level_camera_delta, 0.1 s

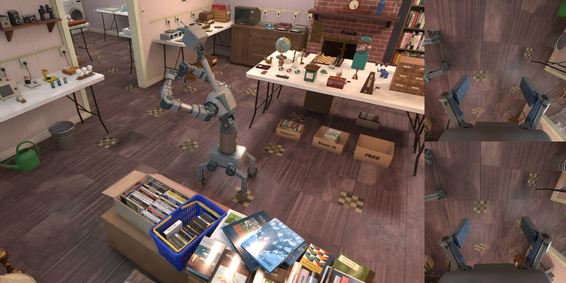R -316 1048 2474, -33 93 14, -86 -36 35, 96. L -401 1050 2272, -33 93 15, -86 -36 36, 96. Base. Camera 1637, 0 56 83, 100 0 0

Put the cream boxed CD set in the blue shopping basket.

R501500503499500500500 L501499503500500500500 B522481498
